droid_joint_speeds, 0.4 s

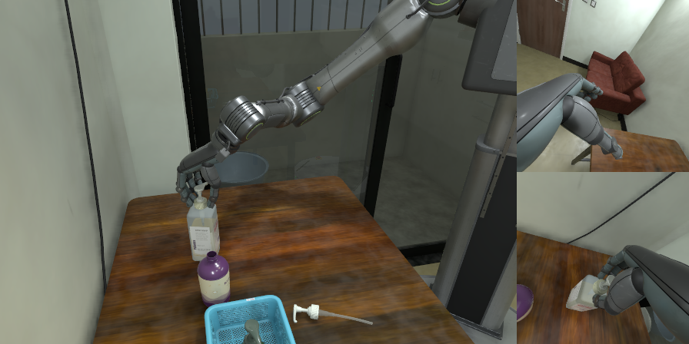R joints 9 46 99 10 -97 74, 540 -644 173, 0 0 -100, 31 -95 0, 34, tips 18 30 147, 26 83 150, 4 82 149, -15 76 145, -33 79 130. L joints 10 19 128 2 -77 94, 644 321 328, 71 -47 -52, -51 -85 8, 114, tips 18 13 147, 25 -124 148, 5 -124 149, -15 -125 145, -33 -123 122. Torso joints 820. Camera 1051 -113 647, -72 -50 -48, -56 83 -2

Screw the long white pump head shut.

[-0.27, 0.28, 0.10, 0.52, 0.79, -0.78, 0.50, 0.000, -0.017, 0.003, -0.001, 0.015, 0.000, 0.000, 0.020, 0.000, 0.000, 0.031, 0.000, -0.001, 0.031, 0.000, 0.00, 0.00, 0.01, 0.00, 0.00, 0.00, 0.00, 0.000, 0.000, 0.000, 0.000, 0.000, 0.000, 0.000, 0.000, 0.000, 0.000, 0.000, 0.000, 0.000, 0.000, 0.000, 0.000]
